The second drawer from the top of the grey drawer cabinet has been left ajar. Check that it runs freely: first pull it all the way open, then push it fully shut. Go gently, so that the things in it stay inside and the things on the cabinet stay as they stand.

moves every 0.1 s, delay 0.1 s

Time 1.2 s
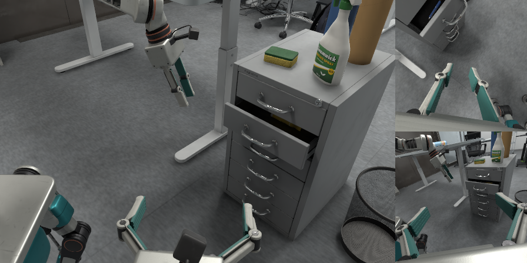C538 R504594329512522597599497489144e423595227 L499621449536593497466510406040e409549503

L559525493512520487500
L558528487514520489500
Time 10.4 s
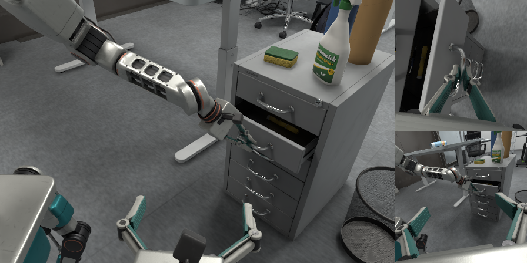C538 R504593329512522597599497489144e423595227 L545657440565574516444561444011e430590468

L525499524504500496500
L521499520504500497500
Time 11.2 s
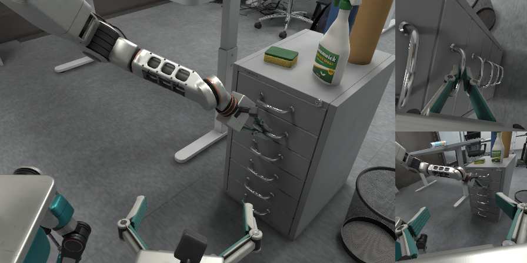C538 R504593329512522597599497489144e423595227 L560657454570568521448569449011e438587466

L503499503
L503499503
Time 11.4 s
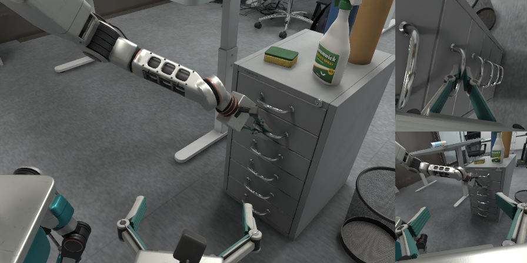C538 R504594329512522597599497489144e423595227 L560657454570568521448569449011e438587466

hold
hold
L502499502500501500525
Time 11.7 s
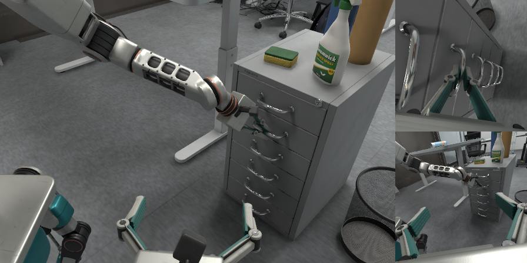C538 R504593329512522597599497489144e423595227 L560657454570569521448568448011e438587467

L501498501
hold
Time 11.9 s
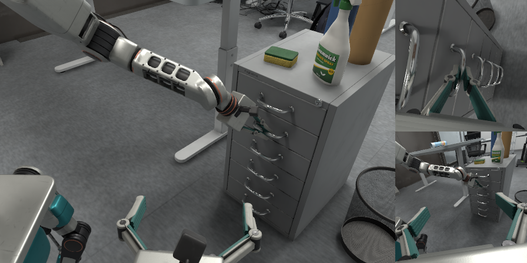C538 R504593329512522597599497489144e423595227 L560657454570569520448568449012e438587467

L498499499
hold
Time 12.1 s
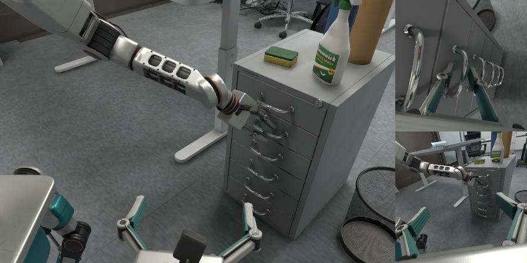C538 R504593329512522597599496489144e423595227 L561656455570568520448569449036e439586467

L498499499
L496496499
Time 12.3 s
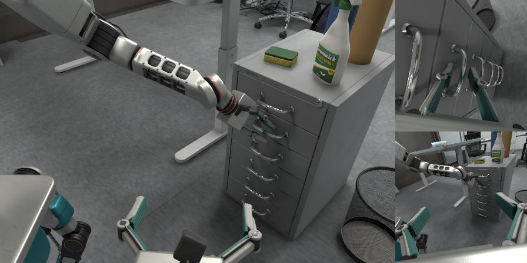C538 R504594329512522597599497489144e423595227 L560656454570568520448568449036e438586467

L493493498
L487488495
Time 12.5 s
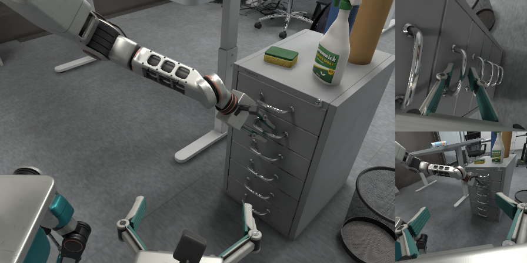C538 R504594329512522597599497489144e423595227 L560656454570568520448568449036e438586467

L482483492
L474477487
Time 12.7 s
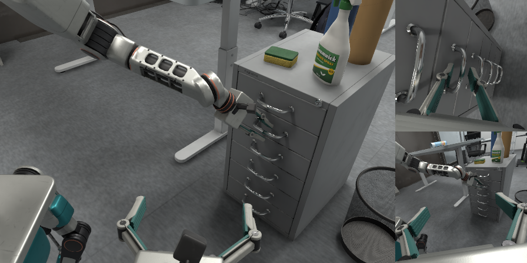C538 R504594329512522597599497489144e423595227 L558654454570569520448568449036e436586469

L467473483
L462472478
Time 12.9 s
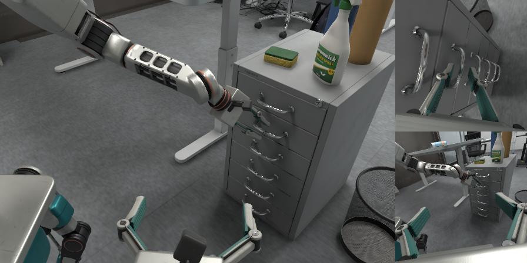C538 R504594329512522597599497489144e423595227 L554650452570569520448568449036e433586470

L460474473
L462479471
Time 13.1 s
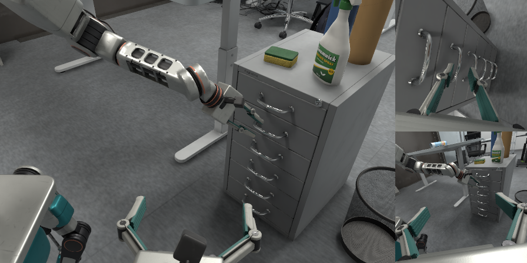C538 R504594329512522597599497489144e423595227 L547646448570569520448568449036e429586473

L465484471
L471490475
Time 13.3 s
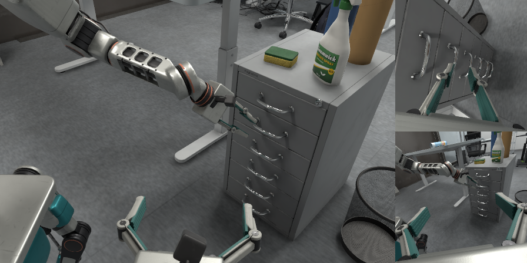C538 R504594329512522597599497489144e423595227 L541642443570569520448568449036e425587474

L478495479
L486498487
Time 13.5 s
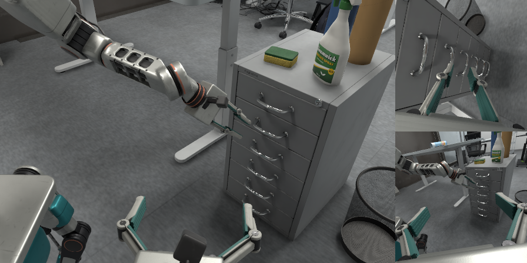C538 R504594329512522597599497489144e423595227 L536641439570569520448568449036e421588473

hold
hold
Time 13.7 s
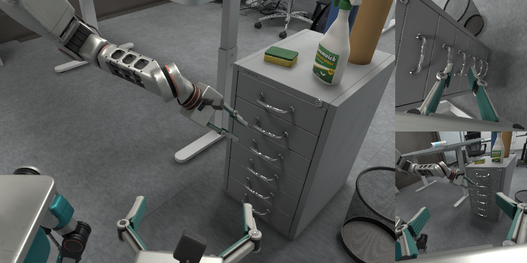C538 R504594329512522597599497489144e423595227 L534640437570568520448568449036e420589472

hold
hold
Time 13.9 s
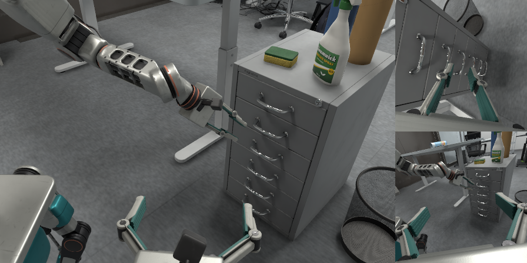C538 R504594329512522597599497489144e423595227 L534640437570568520448568449036e419589472

hold
hold
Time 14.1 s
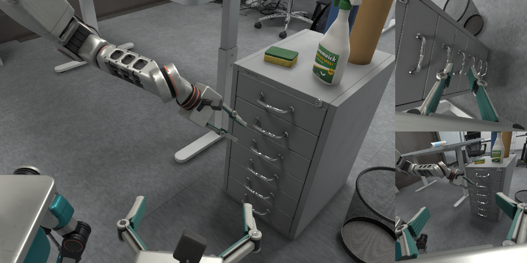C538 R504594329512522597599497489144e423595227 L534640437570569520448568449036e419589472

hold
hold
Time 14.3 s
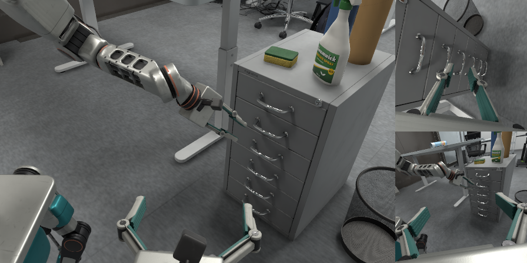C538 R504594329512522597599497489144e423595227 L534640437570569520448568449036e419589472

hold
hold
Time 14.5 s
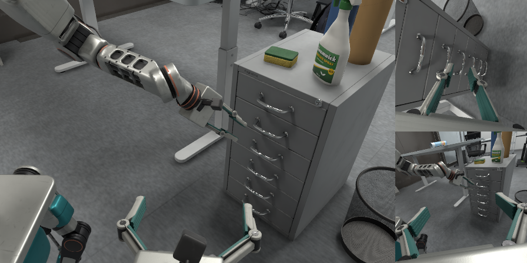C538 R504594329512522597599497489144e423595227 L534640437570569520448568449036e419589472

done
